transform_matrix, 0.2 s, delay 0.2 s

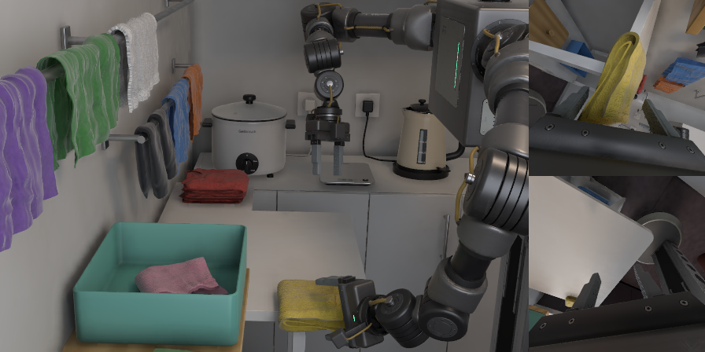R 370 -161 130, -1 31 -95, -77 -61 -19, 60. L 394 327 6, 54 -77 -34, 20 -28 94, 95. Base. Camera 497 1540 645, 2 -95 -30, -100 -2 1
right matrix: 0.638 -0.770 -0.005 0.370 -0.731 -0.607 0.311 -0.161 -0.242 -0.194 -0.950 0.130; gripper: 0.060
left matrix: 0.821 0.195 0.537 0.394 0.571 -0.281 -0.771 0.327 0.001 0.940 -0.342 0.006; gripper: 0.095
base: 0.000 0.000 0.000

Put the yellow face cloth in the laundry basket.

right matrix: 0.638 -0.770 -0.005 0.369 -0.731 -0.607 0.311 -0.161 -0.242 -0.195 -0.951 0.130
left matrix: 0.820 0.196 0.538 0.390 0.572 -0.281 -0.770 0.337 0.000 0.939 -0.343 0.024; gripper: 0.075
